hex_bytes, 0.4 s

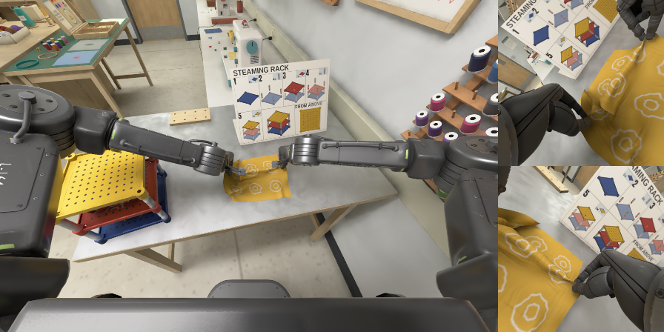R 122 509 397, 0 100 -1, -15 0 99, 0, tips 13 34 105, 14 44 106, 5 38 53, -8 36 47, -18 35 43. L -70 508 370, 0 100 0, -14 0 -99, 0, tips 13 -32 104, 14 -44 104, 6 -38 53, -9 -36 47, -18 -35 43. Base. Head 0 52. Camera 562, 0 79 61, 100 0 0

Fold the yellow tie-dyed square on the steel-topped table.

7EC7FB7CD8037E882BFF08008008008008008008008008008008008008008008007C48007D57FA7E97A9FFF800800800800800800800800800800800800800800800800800800800800
